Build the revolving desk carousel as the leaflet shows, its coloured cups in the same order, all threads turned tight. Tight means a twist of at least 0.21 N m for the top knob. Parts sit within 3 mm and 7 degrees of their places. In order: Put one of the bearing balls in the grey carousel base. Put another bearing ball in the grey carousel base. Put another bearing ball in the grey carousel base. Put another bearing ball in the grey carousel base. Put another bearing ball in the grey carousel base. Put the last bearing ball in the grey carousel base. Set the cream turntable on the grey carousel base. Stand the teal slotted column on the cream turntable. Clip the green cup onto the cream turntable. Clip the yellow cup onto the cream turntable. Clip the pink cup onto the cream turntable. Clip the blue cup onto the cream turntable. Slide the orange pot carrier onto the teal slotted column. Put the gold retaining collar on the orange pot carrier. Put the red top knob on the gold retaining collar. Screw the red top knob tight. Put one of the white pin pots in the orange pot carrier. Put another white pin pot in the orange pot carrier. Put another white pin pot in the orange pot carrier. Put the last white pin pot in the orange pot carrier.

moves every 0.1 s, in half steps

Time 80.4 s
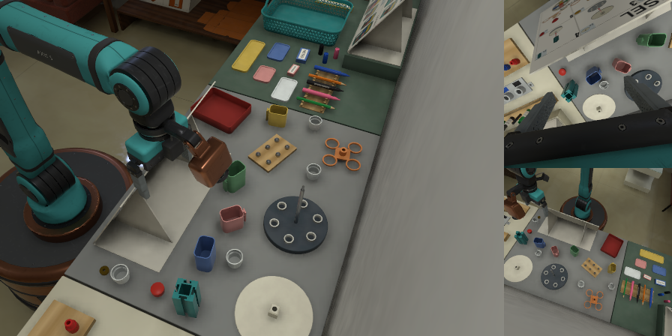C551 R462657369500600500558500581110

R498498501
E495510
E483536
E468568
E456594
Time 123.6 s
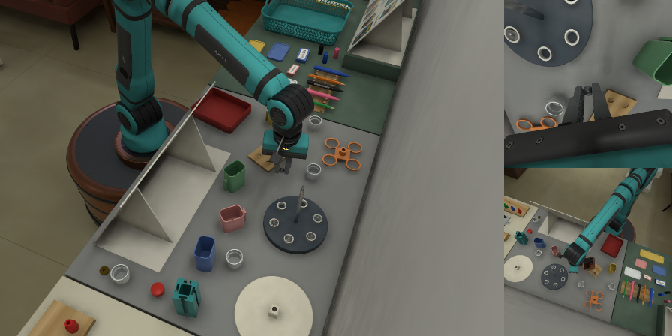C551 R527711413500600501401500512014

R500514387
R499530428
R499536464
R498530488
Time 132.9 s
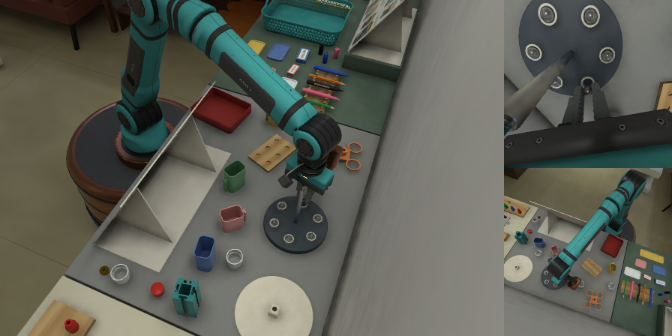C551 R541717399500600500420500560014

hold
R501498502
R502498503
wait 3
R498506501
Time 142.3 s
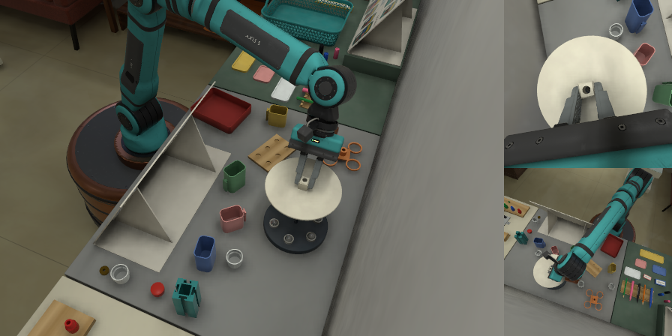C551 R536685386482588455407500538022

R498510501
R499512503
R499510503
R499508503
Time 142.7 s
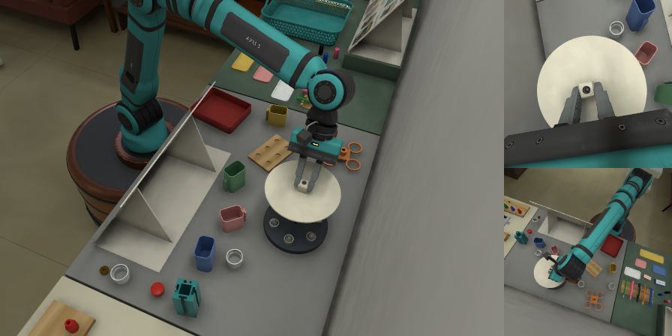C551 R536688386482588455407500538022

R498504501
hold
hold
hold
R499512503
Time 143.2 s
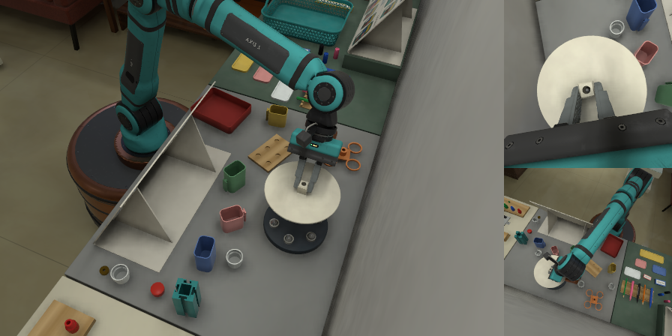C551 R536688386482588456407500538022

R499528503
R499548503
R501560502
R501568502
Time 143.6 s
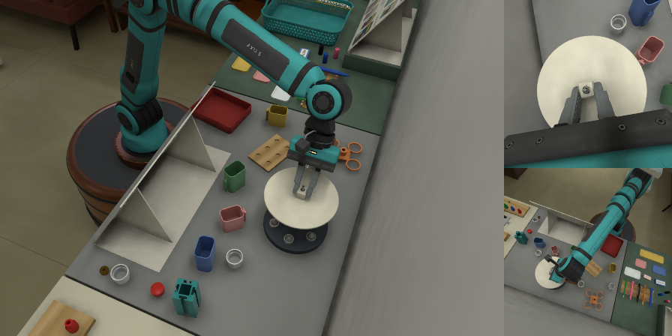C551 R536696386482588455407500538022

R499574503
R498574501499500498500
R498574501
R498566501
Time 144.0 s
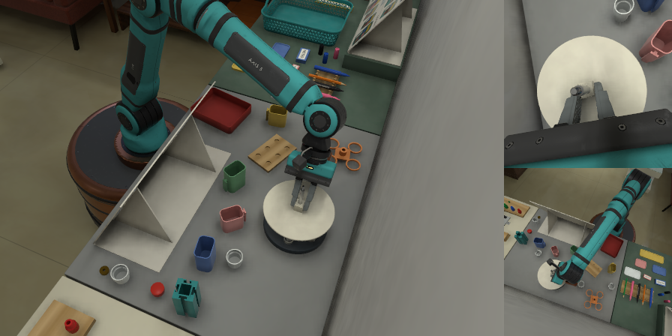C551 R536709386482588455407500538022

R499554503
R499540503
R499526503
hold
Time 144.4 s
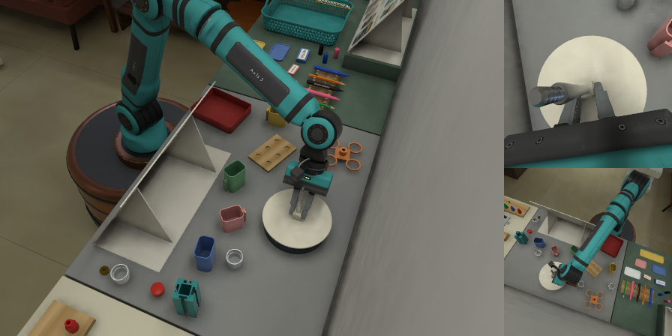C551 R536718386482588455407501538022

hold
hold
hold
R498498501500500500512
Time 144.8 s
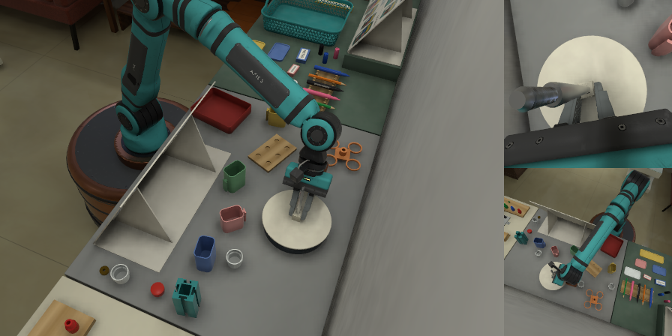C551 R536719386482588455407501538022

hold
hold
hold
R502494504
R506472515
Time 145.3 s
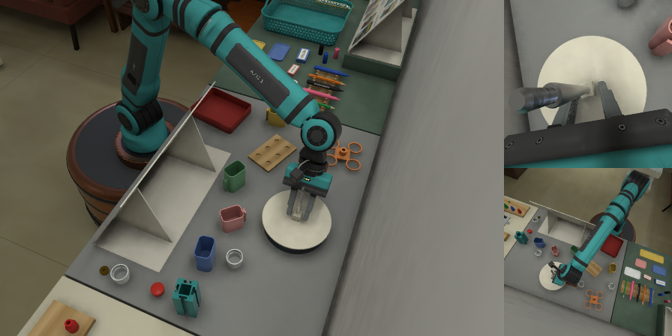C551 R536719386482588455407501538034

R510446529
R510418541500498500500
R506406547502496499500
R484412541506484498500
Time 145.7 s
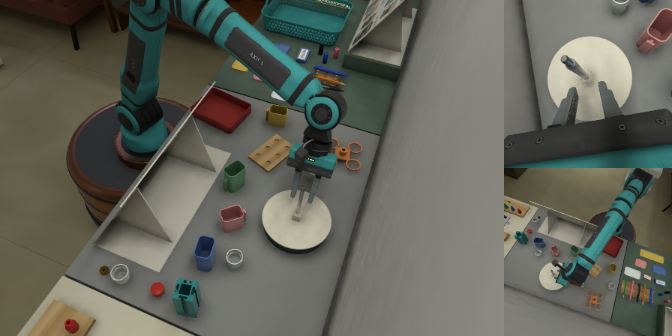C551 R537705393483588456407501536034

R454430529512472497527
R413448501519464495500
R389458475526462496500
R379468438528472495500
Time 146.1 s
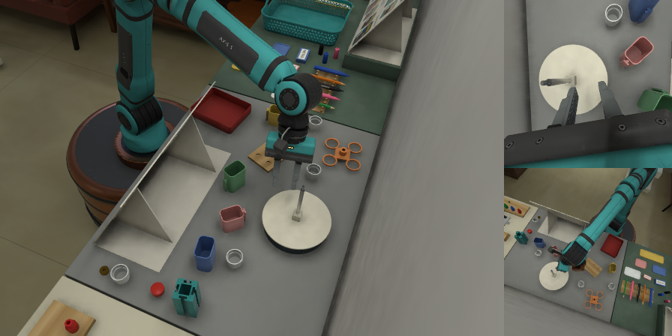C551 R523696392494593464401500516034

R383476411526482497500
R389482391522494497500
R395484382520498498500
R398484378520502498500
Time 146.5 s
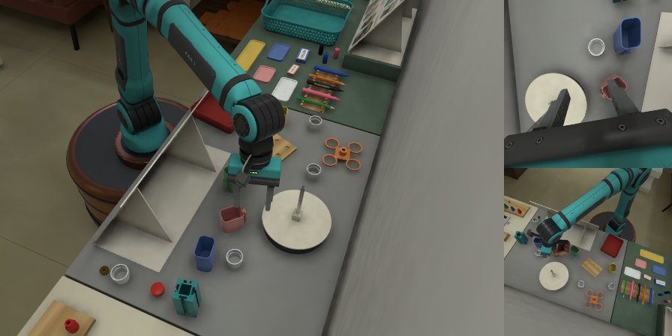C551 R504693373498597477401500511061

R400486376520504498500
R400486376518506498500
R401490377518506498500
R404492377518506500500
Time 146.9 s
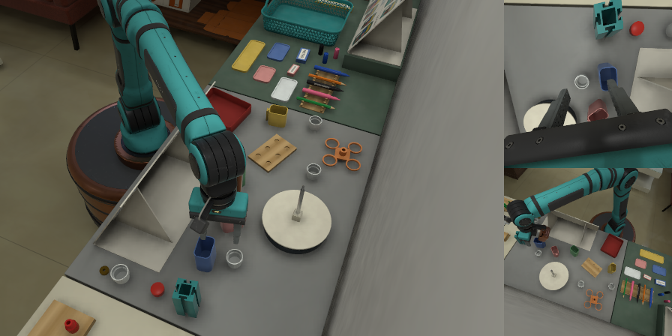C551 R486691351499599489401501513061

R407500379518506500500
R418512393516506500500
R432522415512504498500
R457534446
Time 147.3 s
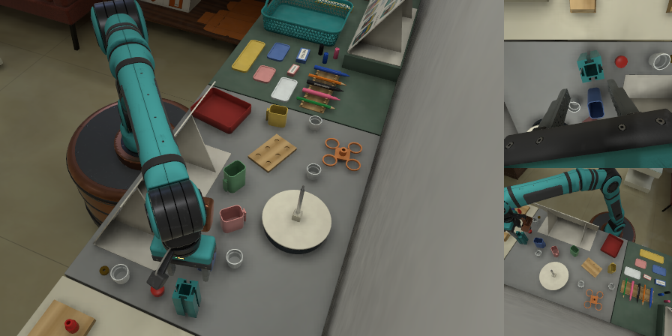C551 R473694333500600499401500516061

R477538473502502500500
R493528493
hold
hold
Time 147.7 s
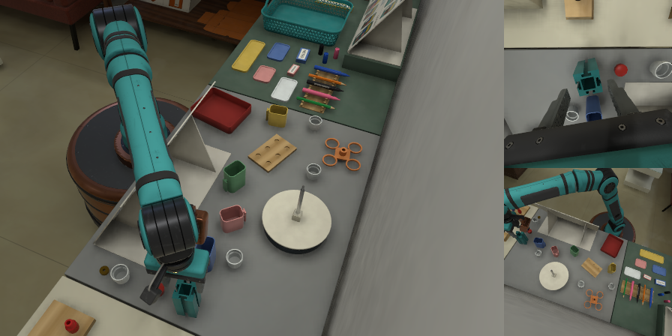C551 R471699330500600500401500517061

hold
R500498502
hold
hold
R501508504
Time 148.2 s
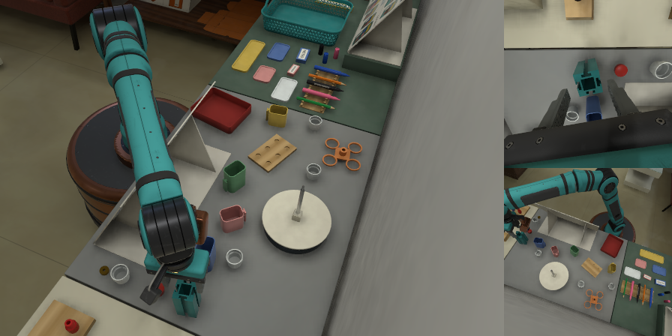C551 R471699330500600500401500517061

R499520504
R499534504
R499540504
R500542502
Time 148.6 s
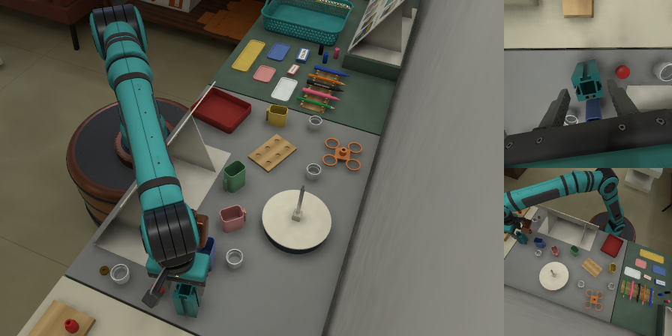C551 R471705330500600500401500517061

R500536502
R498528502
R498518502
hold
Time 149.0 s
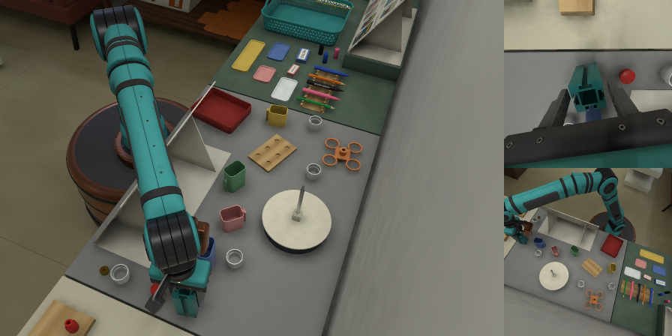C551 R471711330500600500401500517061

hold
hold
R501496504500500500489
hold
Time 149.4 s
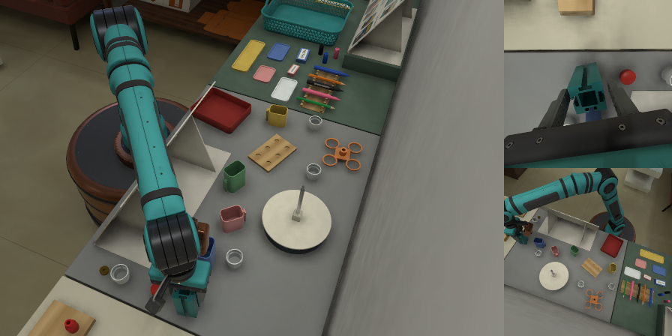C551 R471711330500600500401500517057

hold
hold
R498498502500500500460
R498498502500500500460
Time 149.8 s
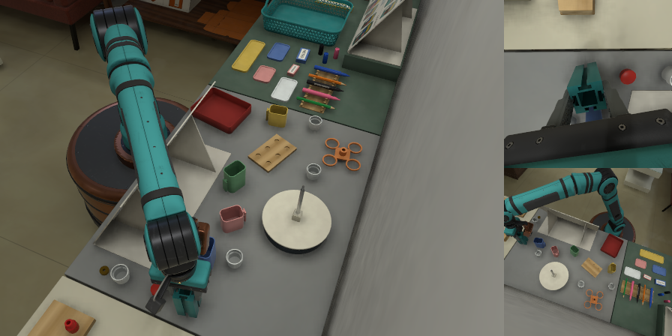C551 R471711331500600500401500517045

R498498502500500500490
R500498502500500500490
R500498502500500500490
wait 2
R501472504
R506444509
